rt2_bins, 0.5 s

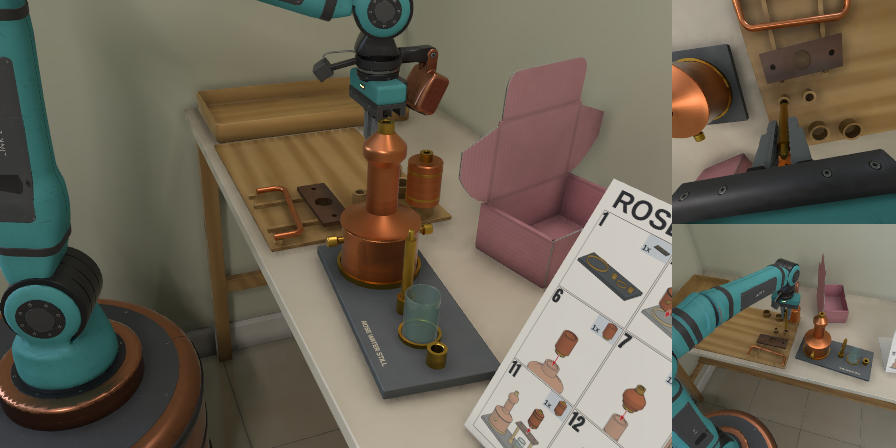R 608 -94 130, 0 0 -100, -13 99 0, 13. Camera 324 -1004 531, 21 84 -49, 97 -23 2

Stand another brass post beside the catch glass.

0 130 125 146 128 128 128 254
